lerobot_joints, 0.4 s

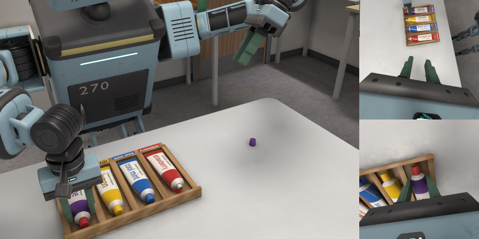R joints 127 37 -98 91 -83 87 -126, 555 -196 30, 0 0 -100, 0 -100 0, 36. L joints -40 130 98 84 130 -92 -66, 519 219 273, -1 -58 -81, -93 30 -20, 31. Torso joints 382. Base. Camera 1117 -204 553, -78 35 -51, 43 90 -5
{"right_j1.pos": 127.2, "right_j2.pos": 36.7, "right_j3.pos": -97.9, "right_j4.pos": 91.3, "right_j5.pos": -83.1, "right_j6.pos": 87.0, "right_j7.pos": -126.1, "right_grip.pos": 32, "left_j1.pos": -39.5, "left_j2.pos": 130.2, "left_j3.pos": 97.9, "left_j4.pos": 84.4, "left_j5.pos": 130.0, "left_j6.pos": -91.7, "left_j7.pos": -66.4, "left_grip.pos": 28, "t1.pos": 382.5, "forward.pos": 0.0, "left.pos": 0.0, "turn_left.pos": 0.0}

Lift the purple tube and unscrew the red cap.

{"right_j1.pos": 130.9, "right_j2.pos": 35.5, "right_j3.pos": -95.9, "right_j4.pos": 93.6, "right_j5.pos": -83.7, "right_j6.pos": 88.5, "right_j7.pos": -125.3, "right_grip.pos": 27, "left_j1.pos": -44.2, "left_j2.pos": 130.7, "left_j3.pos": 105.3, "left_j4.pos": 84.7, "left_j5.pos": 126.4, "left_j6.pos": -94.3, "left_j7.pos": -103.0, "left_grip.pos": 28, "t1.pos": 382.2, "forward.pos": 0.0, "left.pos": 0.0, "turn_left.pos": 0.0}
